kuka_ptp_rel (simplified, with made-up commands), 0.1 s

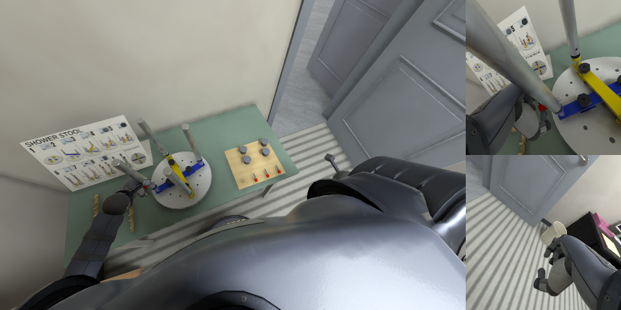R joints -45 13 32 117 -7 -74 82, 143 -532 132, 0 0 -100, -9 -100 0, 14, tips 17 26 106, 17 67 107, 6 44 74, -10 40 66, -22 39 59. L joints -10 37 -19 107 7 -53 56, 433 282 120, 4 -15 -99, -95 -31 1, 6, tips 16 -32 106, 18 -61 108, 6 -45 63, -10 -43 55, -22 -42 50. Torso joints 846. Base. Head -20 62. Camera 110 -23 821, 44 -16 -88, -34 -94 0

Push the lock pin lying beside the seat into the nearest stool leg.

R: PTP_REL {A1 0.02, A2 0.05, A3 0.04, A4 -0.12, A5 0.10, A6 0.08, A7 -0.03}
R: GRIP(14.2)
L: PTP_REL {A1 0.01, A2 -0.06, A3 -0.03, A4 0.07, A5 -0.11, A6 -0.10, A7 0.02}
L: GRIP(13.8)
L: SET_thumb({thumb_x 1.0, thumb_y 4.9, thumb_z 3.2})
L: SET_index({index_x 0.1, index_y -4.9, index_z 0.6})
L: SET_middle({middle_x 0.0, middle_y 1.0, middle_z 5.1})
L: SET_ring({ring_x 0.3, ring_y 1.4, ring_z 3.8})
L: SET_little({little_x 0.4, little_y 1.6, little_z 1.7})
